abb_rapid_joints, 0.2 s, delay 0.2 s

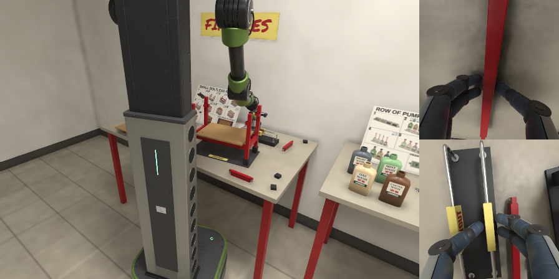R joints 1 22 50 -30 -41 -149, 622 -293 810, -9 -18 -98, -95 32 3, 18, tips 0 -17 146, 12 18 146, -12 19 146. L joints -9 6 65 -42 -60 -77, 525 210 762, 18 -9 -98, 32 95 -3, 21, tips 0 19 146, 12 -20 146, -12 -19 146. Torso joints 761. Base. Camera -900 -442 1477, 86 27 -44, 30 -95 1
T_ROB_R: MoveAbsJ [1.2,22.4,50.3,-30.0,-41.4,-149.4], vmax, fine, tool0;
T_ROB_R: g_MoveTo 18.3;
T_ROB_R: Set_thumb [0.0,-17.0,145.7];
T_ROB_R: Set_index [11.5,17.7,146.5];
T_ROB_R: Set_middle [-11.5,19.1,146.3];
T_ROB_L: MoveAbsJ [-8.6,5.5,65.0,-42.5,-60.0,-77.0], vmax, fine, tool0;
T_ROB_L: g_MoveTo 21.2;
T_ROB_L: Set_thumb [0.0,18.7,145.8];
T_ROB_L: Set_index [11.5,-19.8,146.5];
T_ROB_L: Set_middle [-11.5,-19.4,146.5];
Set_torso [761.2];
Set_base [0.0,0.0,0.0];

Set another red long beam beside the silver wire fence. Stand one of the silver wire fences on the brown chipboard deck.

T_ROB_R: MoveAbsJ [1.2,22.4,50.0,-30.2,-41.1,-149.3], vmax, fine, tool0;
T_ROB_R: g_MoveTo 3.0;
T_ROB_R: Set_thumb [0.0,-7.5,145.8];
T_ROB_R: Set_index [11.5,9.9,146.5];
T_ROB_R: Set_middle [-11.5,12.9,146.4];
T_ROB_L: MoveAbsJ [-8.6,5.6,64.7,-42.6,-59.7,-76.8], vmax, fine, tool0;
T_ROB_L: g_MoveTo 0.0;
T_ROB_L: Set_thumb [0.0,14.6,144.9];
T_ROB_L: Set_index [11.5,-12.0,146.5];
T_ROB_L: Set_middle [-11.5,-11.7,146.5];
